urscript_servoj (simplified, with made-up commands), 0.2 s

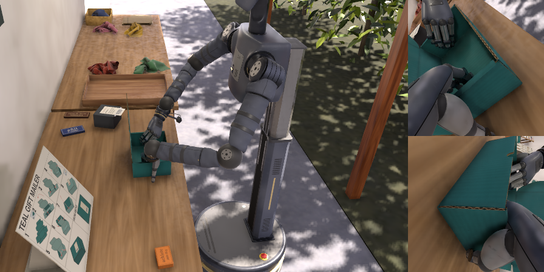R joints 33 44 -75 94 39 -16 -44, 499 -114 18, 64 1 -77, -1 100 0, 10, tips 11 26 124, 20 48 125, 4 55 124, -13 54 121, -27 58 109. L joints 29 29 -46 79 74 -63 -72, 484 114 16, 9 -2 -100, 4 100 -1, 90, tips 15 6 125, 21 -99 125, 4 -100 125, -12 -99 121, -28 -98 106. Torso joints 808. Base. Camera 565 1479 1062, -18 -83 -53, -98 19 5
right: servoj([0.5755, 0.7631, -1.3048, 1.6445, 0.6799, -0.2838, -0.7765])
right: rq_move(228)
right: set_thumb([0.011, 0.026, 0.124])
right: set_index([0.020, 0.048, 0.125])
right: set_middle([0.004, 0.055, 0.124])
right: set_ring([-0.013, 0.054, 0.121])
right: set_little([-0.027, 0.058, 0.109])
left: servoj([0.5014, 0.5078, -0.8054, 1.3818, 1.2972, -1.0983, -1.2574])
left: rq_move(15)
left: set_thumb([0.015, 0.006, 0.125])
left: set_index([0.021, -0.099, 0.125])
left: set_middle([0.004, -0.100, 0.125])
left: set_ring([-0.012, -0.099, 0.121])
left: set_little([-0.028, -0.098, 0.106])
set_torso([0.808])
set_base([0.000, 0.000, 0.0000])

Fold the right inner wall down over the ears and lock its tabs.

right: servoj([0.6813, 0.8188, -1.3568, 1.7365, 0.8271, -0.4006, -0.7501])
right: rq_move(158)
right: set_thumb([0.014, 0.014, 0.124])
right: set_index([0.021, 0.073, 0.125])
right: set_middle([0.004, 0.072, 0.125])
right: set_ring([-0.013, 0.071, 0.121])
right: set_little([-0.028, 0.073, 0.110])
left: servoj([0.5088, 0.5010, -0.8304, 1.3580, 1.2582, -1.1110, -1.2398])
left: rq_move(56)
left: set_thumb([0.015, 0.006, 0.124])
left: set_index([0.022, -0.099, 0.126])
left: set_middle([0.006, -0.088, 0.127])
left: set_little([-0.028, -0.099, 0.105])
set_torso([0.807])
set_base([0.000, 0.000, -0.0002])
